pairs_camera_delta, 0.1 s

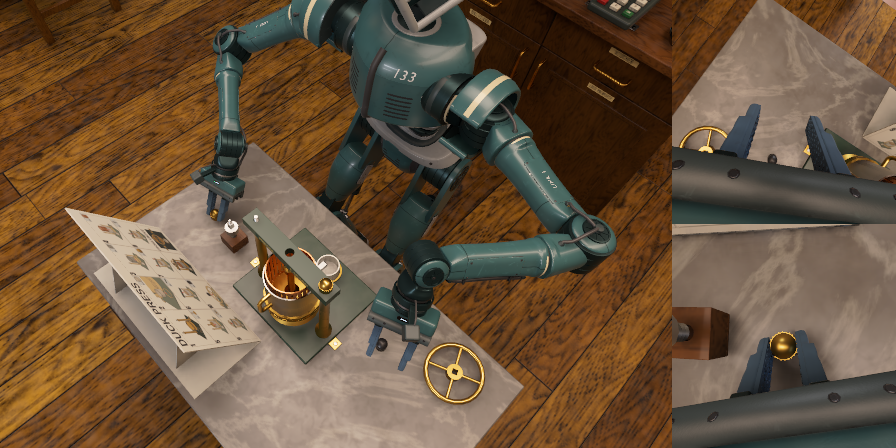R -320 -29 1359, -29 80 53, -84 -47 25, 26. L 92 236 918, -25 83 50, -91 -38 18, 50. Base. Camera 1178, 4 -51 -86

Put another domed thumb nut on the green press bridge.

R: position x=+7 y=-12 z=-34 rotation rx=+0.0 ry=-0.3 rz=-0.4 grip=-5 | L: position x=+0 y=+0 z=+0 | base forward=+0 left=+0 turn_left=+0.0
